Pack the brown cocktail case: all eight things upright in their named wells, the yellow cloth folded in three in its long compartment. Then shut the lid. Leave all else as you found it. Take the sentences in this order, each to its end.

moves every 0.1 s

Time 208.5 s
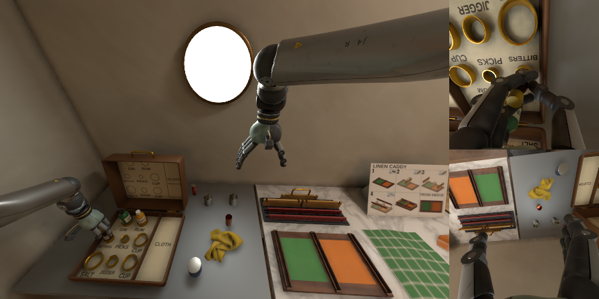C533 R534578351500600500400500507126t500425645i523574647m500574647r477574647e578497288 L359682347513599497403514522027t500516644i523513639m500471648r477512639e376570289 E503533

Lt500501500m500500499
Lt500505500i500494501m500497499r500494501
Lt500511501i500482505m500494499r500482505
Lt500515501i500475506m500492499r500475506
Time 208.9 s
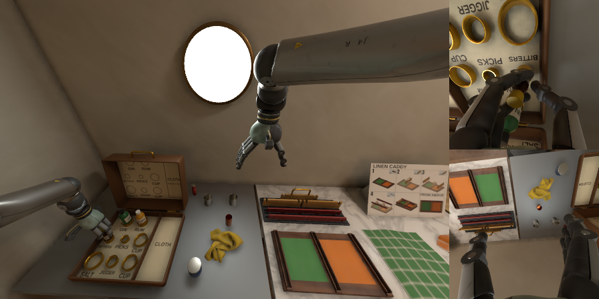C533 R534578351500600500400500507126t500425645i523574647m500574647r477574647e578497288 L359682347513599497404514522037t500522644i523502642m500468647r477502642e376570289 E503533

Lt500514500i500473505m500492499r500473505
Lt500513500i500474503m500491499r500474503
Lt500512500i500477502m500490500r500477502
Lt500512500i500480501m500489500r500480501
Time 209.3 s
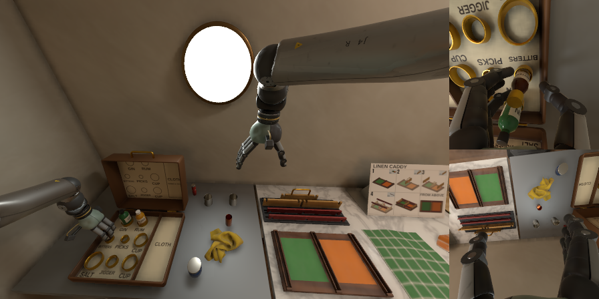C533 R534578351500600500400500507126t500425645i523574647m500574647r477574647e578497288 L359682347513599497404514522063t500537645i523472646m500457647r477472646e376570289 E503533

Lt500513500i500483501m500489500r500483501
Lt500513500i500486500m500489500r500486500
Lt500513500i500487500m500489500r500487500
Lt500513500i500488500m500489500r500488500
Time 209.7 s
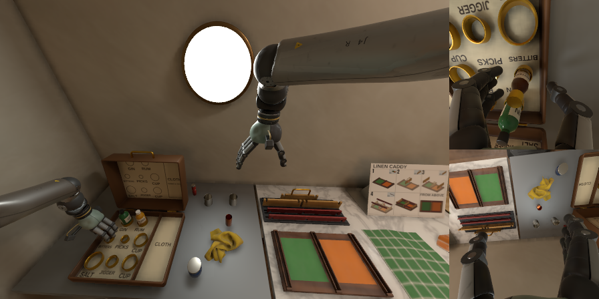C533 R534578351500600500400500507126t500425645i523574647m500574647r477574647e578497288 L359682347513599497404514522090t500551645i523454647m500443647r477454647e376570289 E503533

Lt500509500i500491500r500491500
Lt500504500m500496500
Lm500500499
Lt500499500m500502500
Lt500498500i500499500r500499500
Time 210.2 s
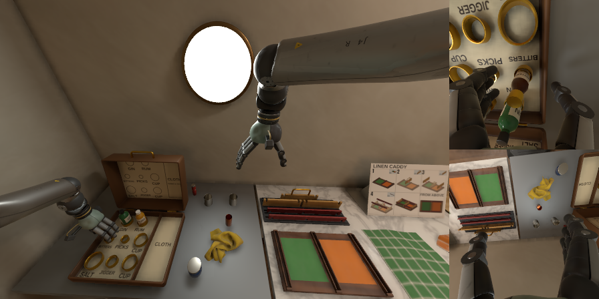C533 R534578351500600500400500507126t500425645i523574647m500574647r477574647e578497288 L359682347513599497404514522099t500556645i523447647m500439647r477447647e376570289 E503533

L501492498t500499500m500502500
L501479498m500503500
L506465497m500503500
L513456495500501501500m500503500
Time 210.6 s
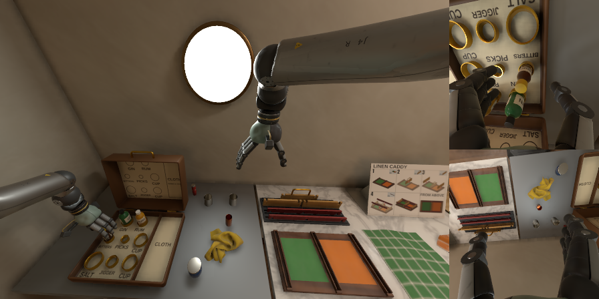C533 R534578351500600499400500507126t500425645i523574647m500574647r477574647e578497288 L361672346513599497404513523096t500556645i523447647m500442647r477447647e373565286 E503533

L526458491m500503500
L540471487500502501500m500503500
L550485485500503501500m500503500
L554494485500504501500
